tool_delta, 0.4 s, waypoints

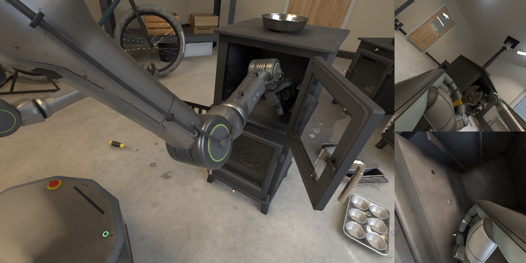R 332 404 696, 53 84 -7, 27 -9 96, 2, tips 21 40 127, 22 67 130, 8 53 76, -12 49 68, -26 48 62. L -149 323 759, 81 0 -59, -58 18 -80, 4, tips 21 -38 129, 22 -67 130, 8 -53 74, -12 -52 66, -26 -50 60. Camera 921, 2 59 81, 100 -3 0

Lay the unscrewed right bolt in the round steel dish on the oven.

R496499495500500500498t501508496i501491495m500500500r500502499l500501499 L500500500500500500496t503476487i506524482m500501501r500500500l501501501
